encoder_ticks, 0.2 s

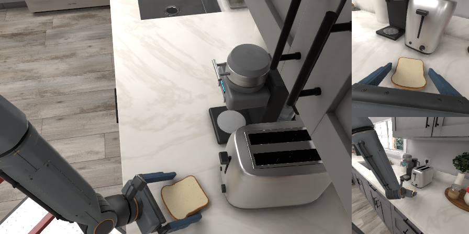R joints -17 29 133 119 43 20, 524 322 20, 35 74 -58, 90 -43 0, 128. Torso joints 651. Camera 707 33 862, -34 48 -81, 81 58 0
1853,2373,3559,3402,2542,2276,128,651

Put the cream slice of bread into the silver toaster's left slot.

1852,2381,3556,3409,2545,2269,128,651
